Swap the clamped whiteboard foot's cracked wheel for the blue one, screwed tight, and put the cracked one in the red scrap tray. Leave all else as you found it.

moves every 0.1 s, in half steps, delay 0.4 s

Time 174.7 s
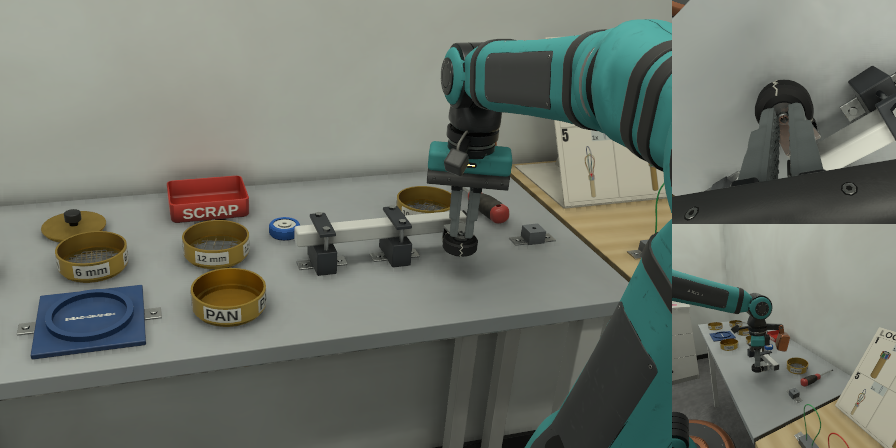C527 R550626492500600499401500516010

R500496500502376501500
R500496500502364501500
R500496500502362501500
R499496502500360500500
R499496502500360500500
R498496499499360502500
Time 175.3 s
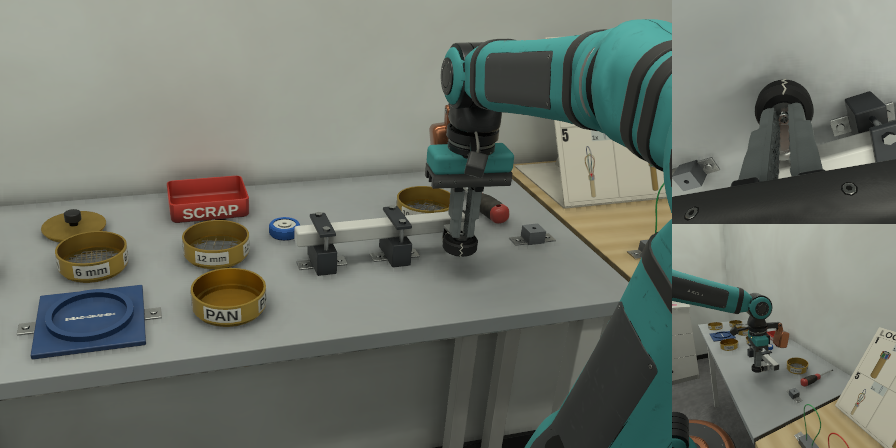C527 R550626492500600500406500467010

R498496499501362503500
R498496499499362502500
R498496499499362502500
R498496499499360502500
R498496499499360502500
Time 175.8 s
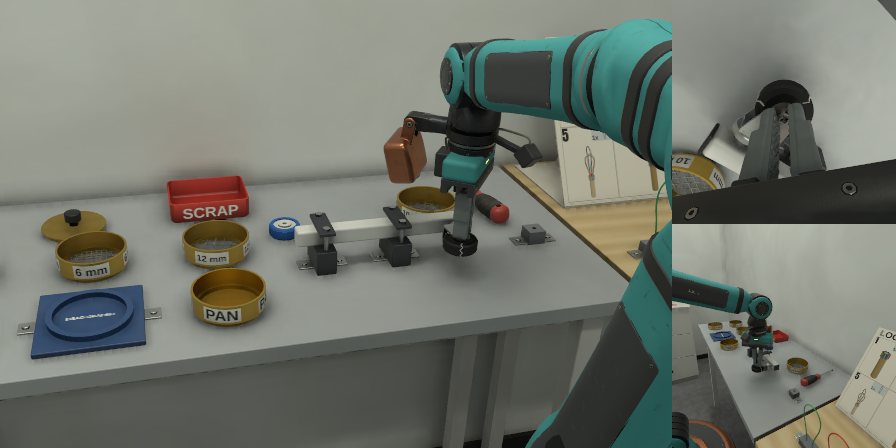C527 R551626492501600500479500402010

R498496499500362500500
R498496499500362500500
R499496497500370500500
R499496497500406500500
R499496497500450500510
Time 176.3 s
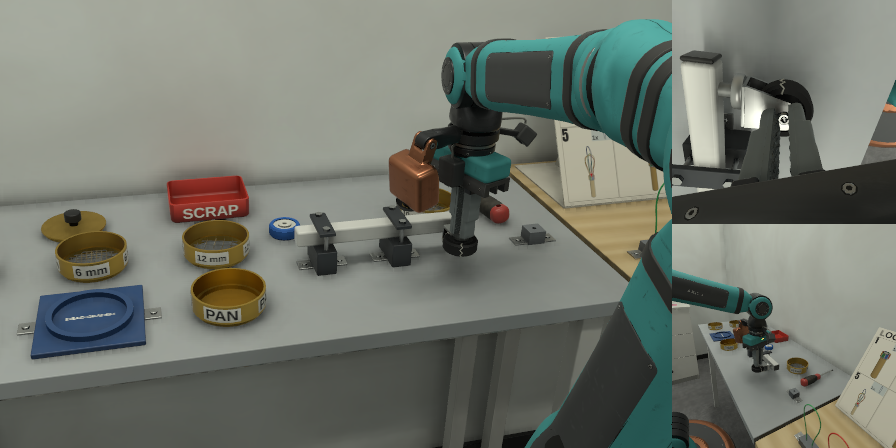C527 R551626492500600500572500431010

R499496497500484500506
R499496497500498500500
hold
R501498498500510500500
R501498498500548500500
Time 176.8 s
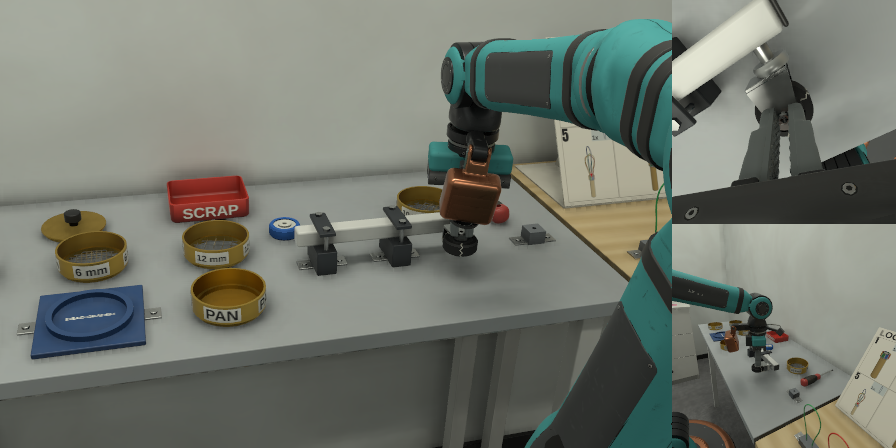C527 R550626492500600500600500496020

R500498500500592500500
R500498500500626500500
R500498500500638500500
R501498498500642500500
R499498497500642500500
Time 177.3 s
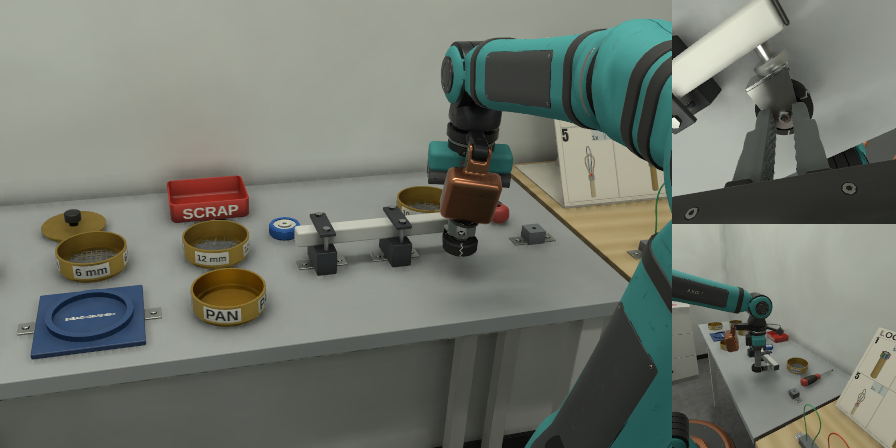C527 R550626492500600500598500483016

R499498497500642500500
R499498497500642500500
R501498498500642500500
R501498498501642498500
R501498498501642498500
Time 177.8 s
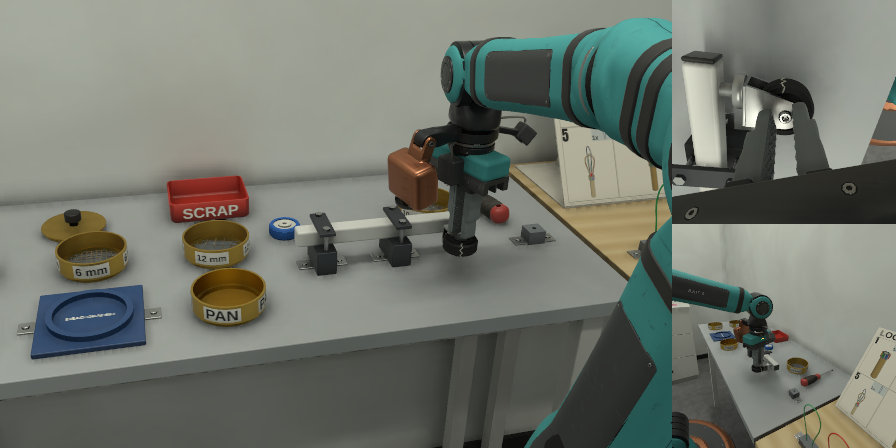C527 R550626493500600499537499407016

R499500497501642498500
R499500497502642501500
R499498497502642501500
R501498498501640498500
R501498498501640498500
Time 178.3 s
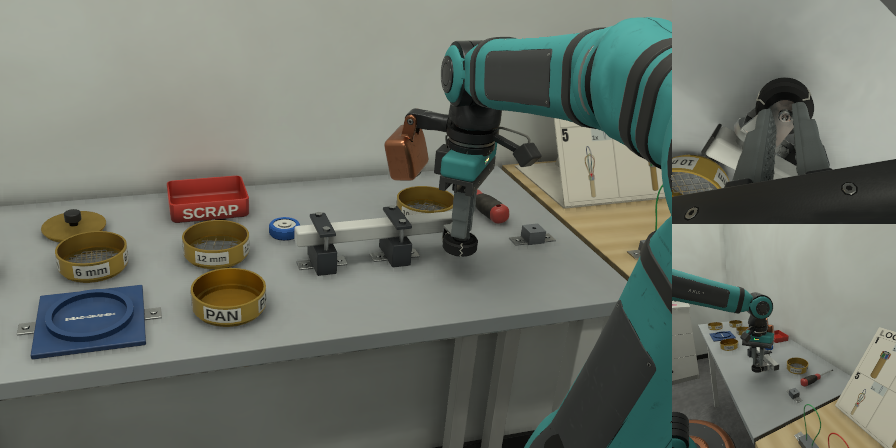C527 R550626493500600499438499421016

R500498500501640498500
R499498497500642500500
R499498497500642500500
R499498497500642500500
R500498500500642500500
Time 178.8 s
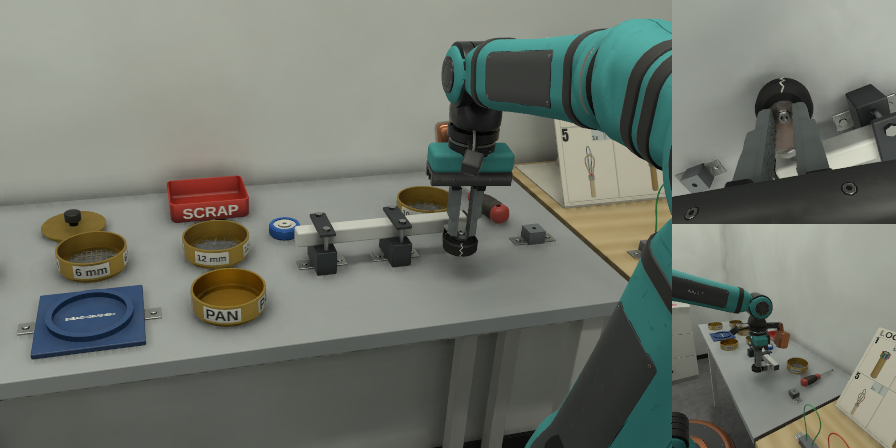C527 R550626492500600500401500514016

R500498500500642500500
R500498500498642499500
R499498497498642499500
R499498497498642499500
R501498498500642500500
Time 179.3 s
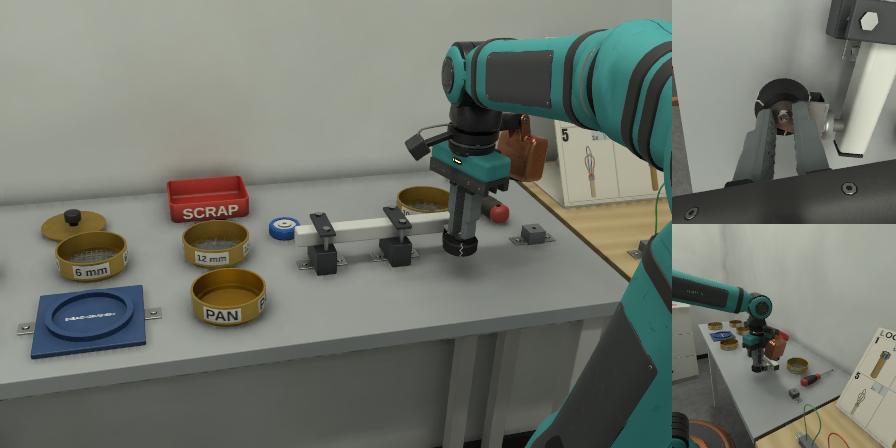C527 R550626492499600500462500593016

R501498498500642500500
R501500498500634500500
R499500497500594500500
R498498499500550500500
R500498500
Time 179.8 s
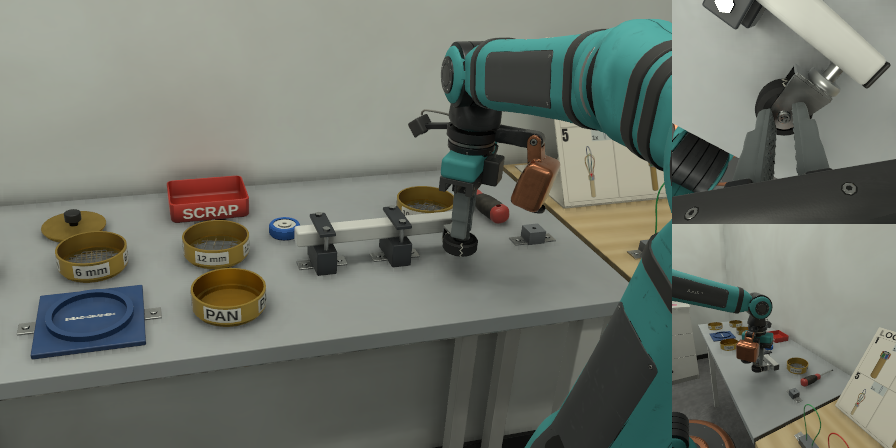C527 R550626492500600500562500579016

hold
hold
R499498497500498500484
hold
hold
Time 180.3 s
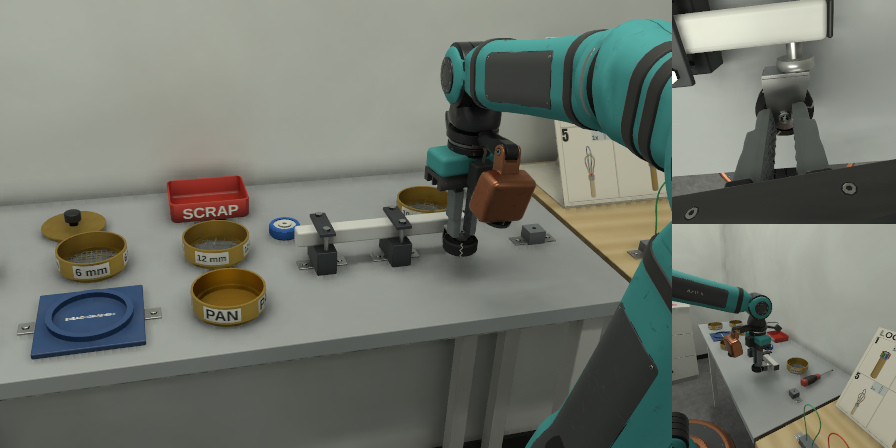C527 R550626492500600500593500537016

hold
R501498498500492500500
R501498498500454500500
R501498498500410500500
R501498498500374500500
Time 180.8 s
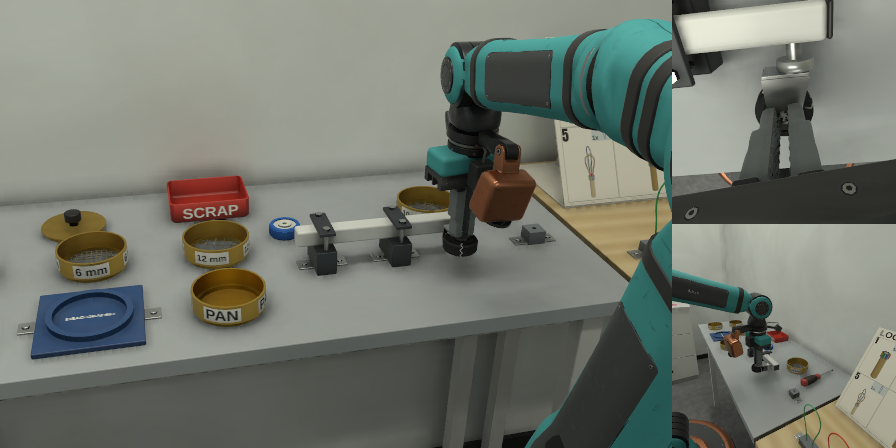C527 R550626492500600500593500538009

R501498498500362500500
R501498498500358500500
R501498498500358500500
R501498498502358501500
R501498498502358501500
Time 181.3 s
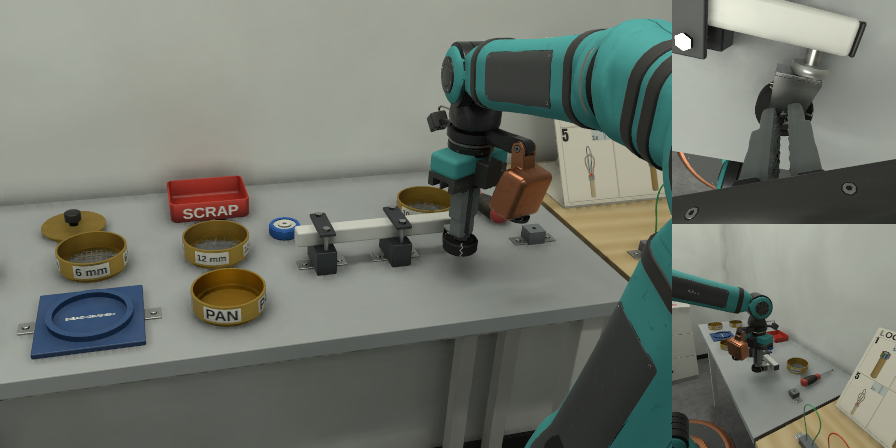C527 R550626492500600500562501579009

R501498498502358501500
R501498498503358499500
R502498501502358501500
R502498501502358501500
R500498500502358501500
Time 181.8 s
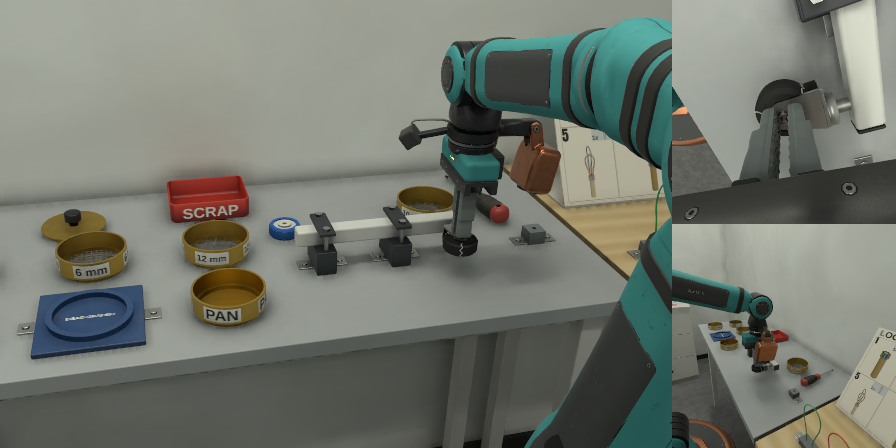C527 R550626492500600499463501593009

R500498500502358501500
R500498500502358501500
R500498500501358503500
R500498500501358503500
R500498500499358502500
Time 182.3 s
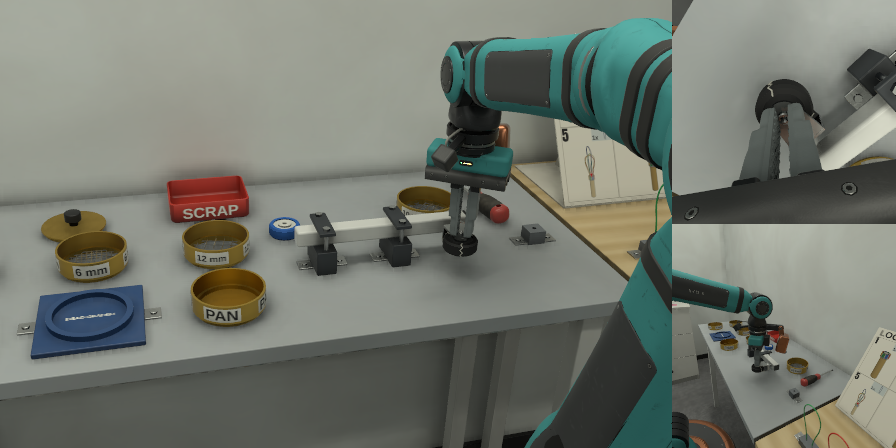C527 R550626492500600499401500514009

R500498500500358500500
R500498500500358500500
R498498499499360502500
R498498499499360502500
R498498499499358502500
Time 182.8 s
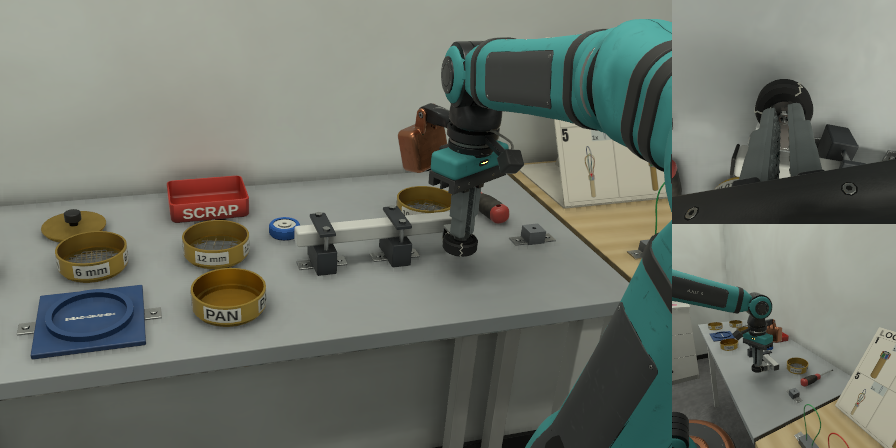C527 R551626492500600500438500421009

R498498499499358502500
R498498499499358502500
R498498499500358500500
R499498497500358500500
R499498497500366500500
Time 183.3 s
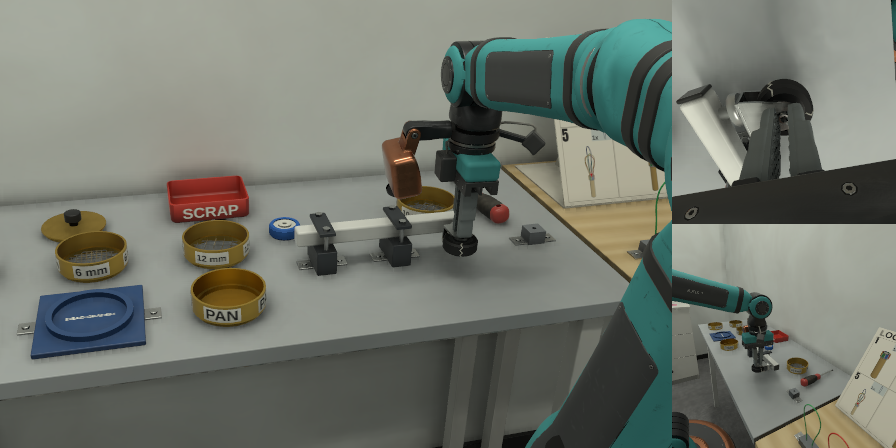C527 R551626492500600500537500407009

R499498497500404500500
R499500497500450500510
R499500497500484500507
hold
hold
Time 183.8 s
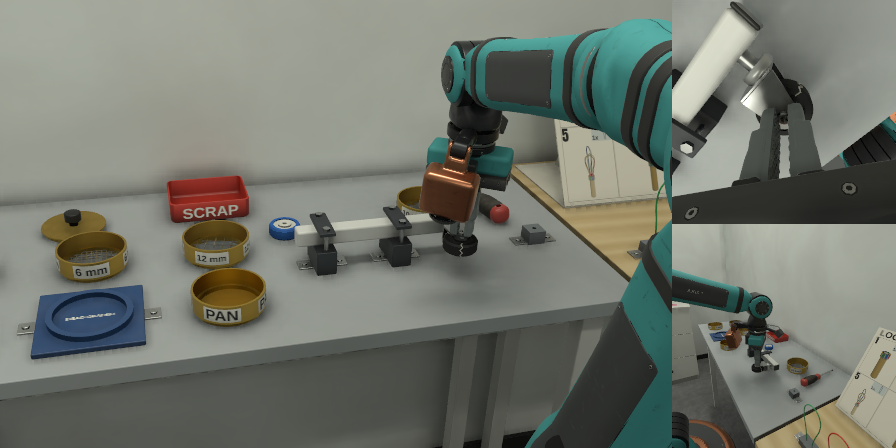C527 R550626493500600500599500483009

R501498498500508500500
R501498498500548500500
R501498498500592500500
R501498498500628500500
R501498498500640500500
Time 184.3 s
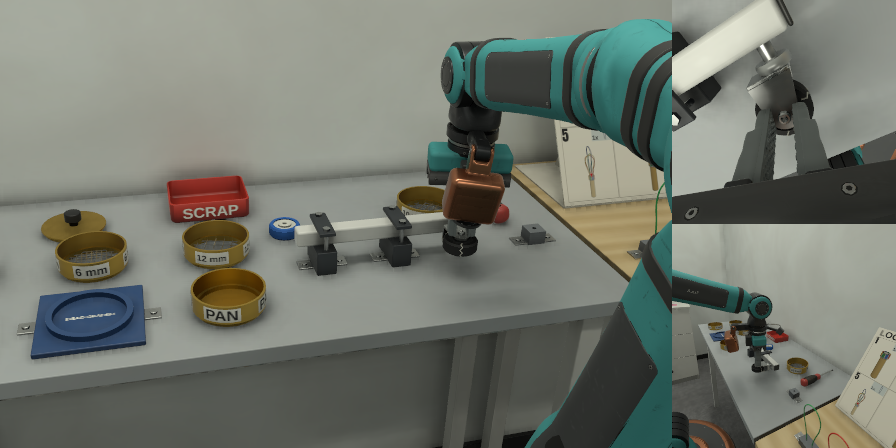C527 R550626492500600500600500497016

R499498497500642500500
R498498499500642500500
R498498499500642500500
R501498498500642500500
R501498498500642500500
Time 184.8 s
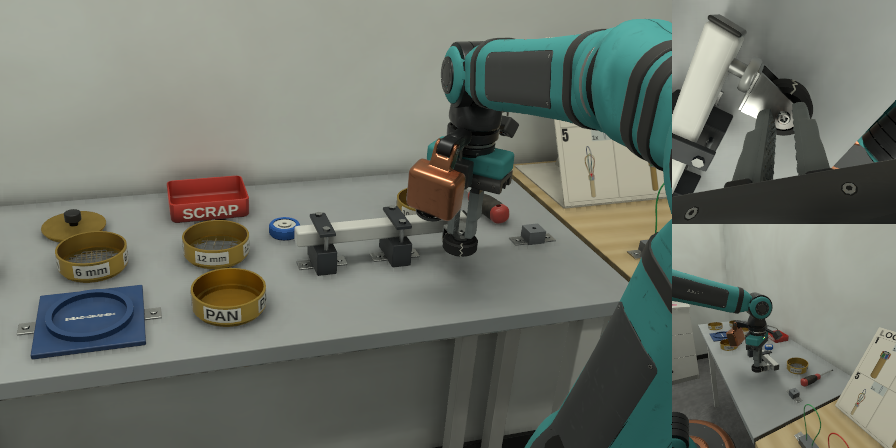C527 R551626492500600500572500431016

R501498498500642500500
R499498497501642498500
R499498497501640498500
R499498497501640498500
R501498498503640499500
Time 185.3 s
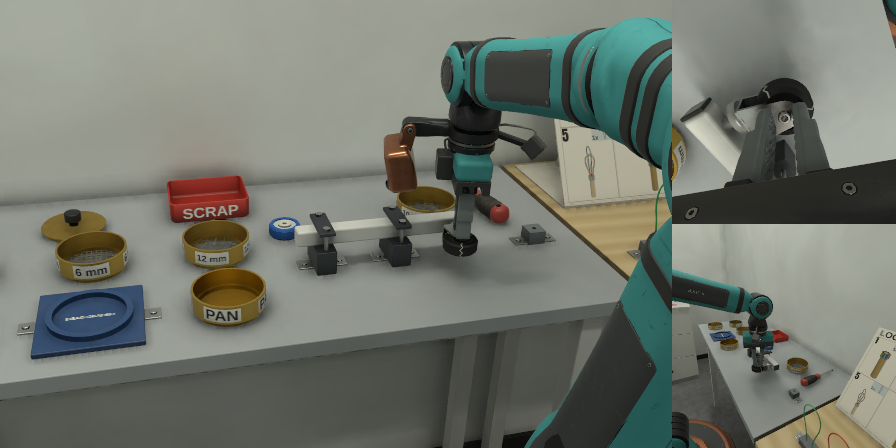C527 R550626492500600499476499403016

R501498498503642499500
R501498498500642500500
R499498497500642500500
R498498499500642500500
R498498499501642498500
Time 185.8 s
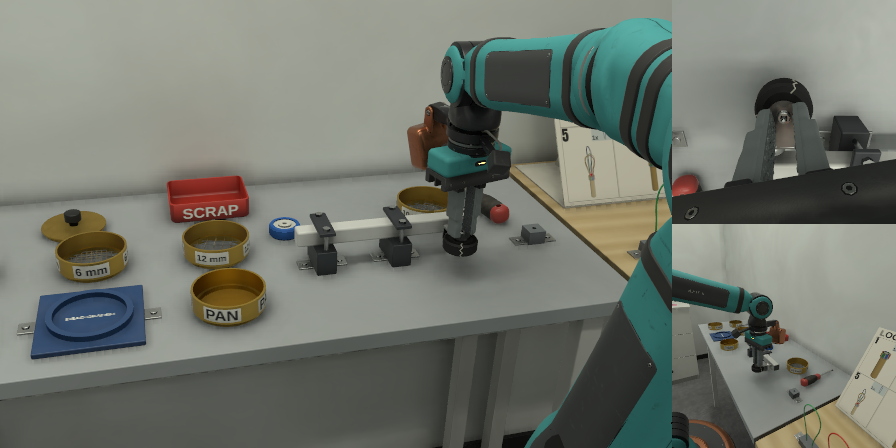C527 R550626492500600500404500471016

R501498498501642498500
R501498498500642500500
R501498498500642500500
R498498499500642500500
R498500499498642499500
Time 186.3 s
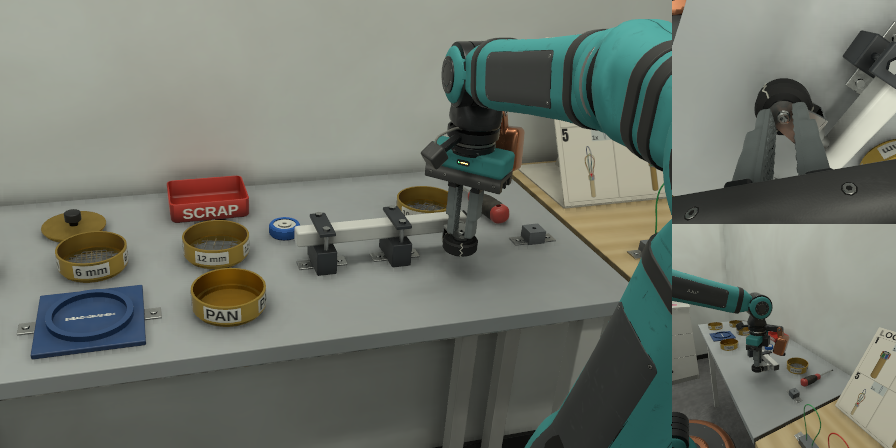C527 R550626492500600500428500569016

R498500499498642499500
R501498498500640500500
R501498498500640500500
R501498498500634500500
R501498498500596500500
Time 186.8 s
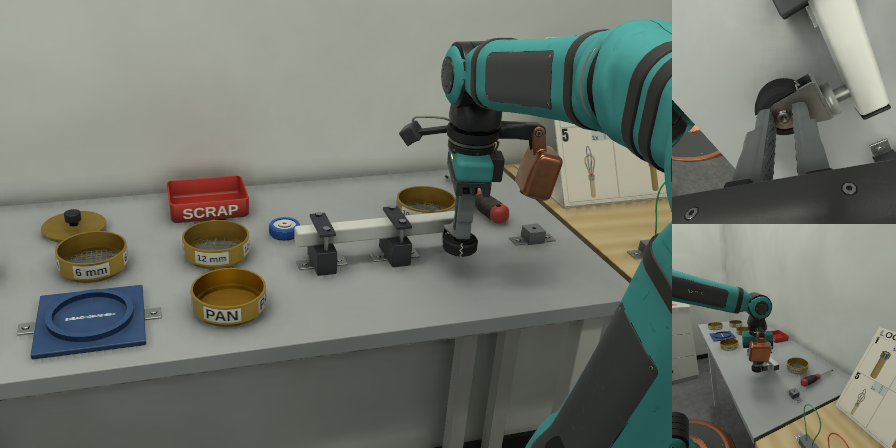C527 R550626492500600500524500597016

R500498500500550500500
hold
hold
hold
R499498497500500500484
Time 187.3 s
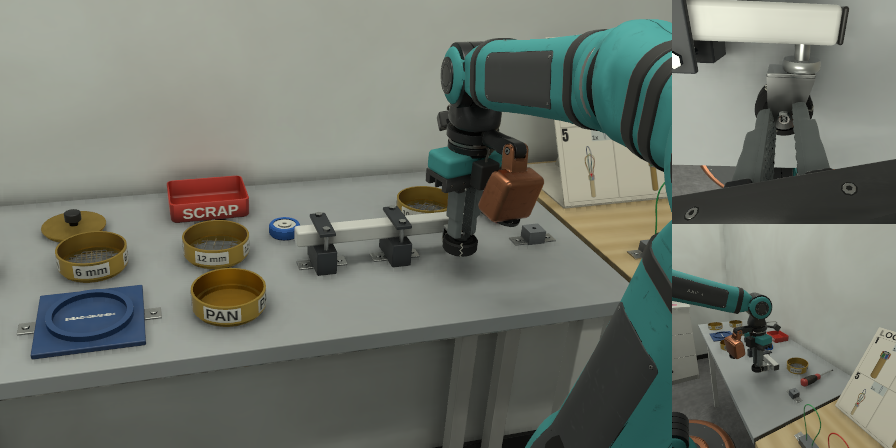C527 R550626492500600500591500541016

hold
hold
hold
R501498498500492500500
R501498498500454500500
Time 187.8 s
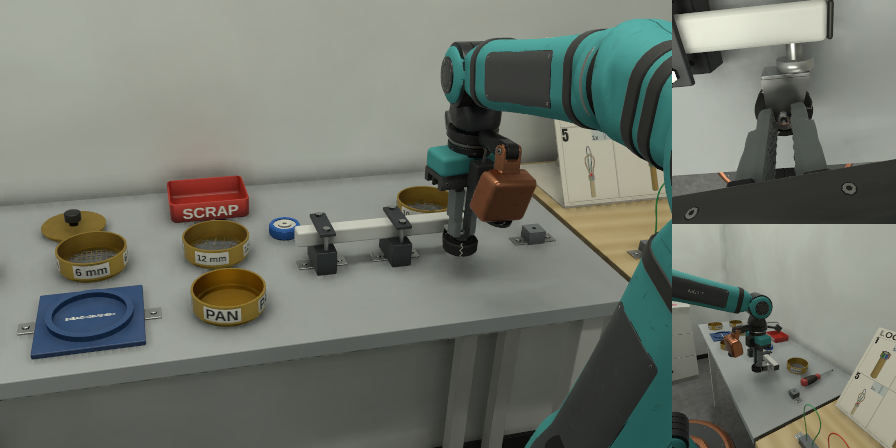C527 R550626492500600500592500538010

R501498498500408500500
R501498498500374500500
R501498498500362500500
R501498498500360500500
R501498498500358500500
R501498498500358500500
